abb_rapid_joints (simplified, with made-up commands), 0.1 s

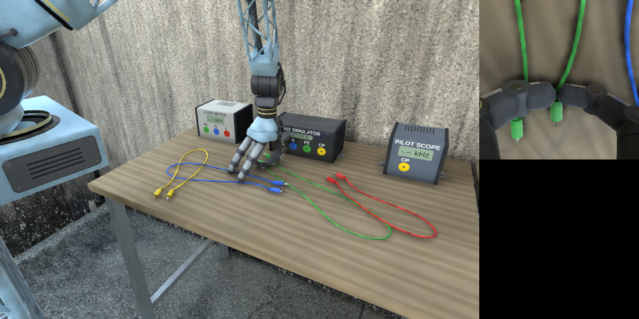R joints 24 53 21 108 -38 28 -144, 666 -71 3, -4 1 -100, -98 20 4, 1, tips 0 -16 157, 30 119 162, 0 9 160, -30 116 164. Torso joints 633. Camera 15 -661 489, 60 66 -46, 72 -69 -5
MoveAbsJ [23.8,53.4,21.5,108.1,-38.2,28.2,-143.9], v10, fine, tool0;
g_MoveTo 1.0;
Set_thumb [0.0,-15.8,157.1];
Set_index [30.3,119.5,161.7];
Set_middle [0.0,8.5,159.7];
Set_ring [-30.3,116.1,163.7];
Set_torso [632.8];

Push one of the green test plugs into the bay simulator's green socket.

MoveAbsJ [24.5,52.1,22.4,108.6,-37.7,29.3,-144.4], v60, fine, tool0;
g_MoveTo 0.0;
Set_thumb [0.0,-12.4,155.8];
Set_index [30.3,112.7,166.6];
Set_middle [0.0,4.0,157.7];
Set_ring [-30.3,108.4,169.1];
